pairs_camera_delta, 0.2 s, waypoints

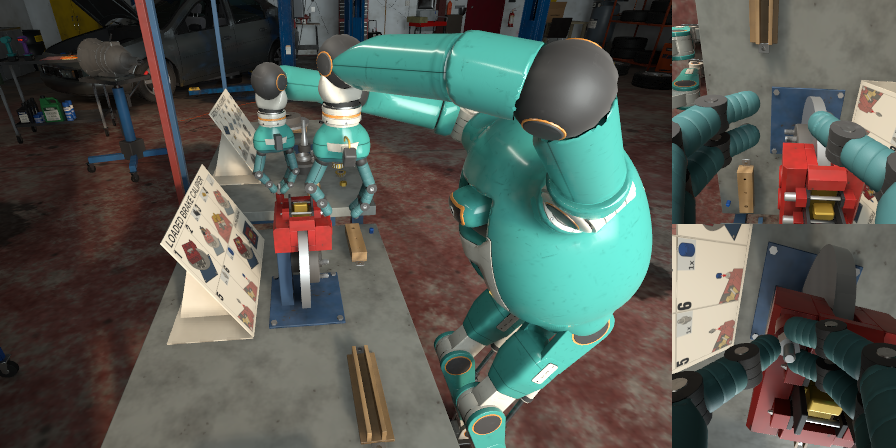R -135 -87 955, 1 87 49, 92 -19 33, 2, tips 0 -11 145, 12 8 146, -12 9 146. L 9 -29 707, 0 87 49, -100 5 -8, 30, tips 0 24 145, 12 -23 147, -12 -23 147. Base. Camera 686, -1 -87 -49

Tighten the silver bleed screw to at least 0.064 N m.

R: position x=+0 y=-1 z=+0 rotation rx=+0.0 ry=+0.2 rz=+0.2 grip=-2 thumb thumb_x=+0 thumb_y=+10 thumb_z=-5 index index_x=+0 index_y=-8 index_z=-4 middle middle_x=+0 middle_y=-9 middle_z=-4 | L: position x=+0 y=+0 z=+0 grip=+1 thumb thumb_x=+0 thumb_y=+0 thumb_z=+0 index index_x=+0 index_y=+0 index_z=+0 middle middle_x=+0 middle_y=+0 middle_z=+0
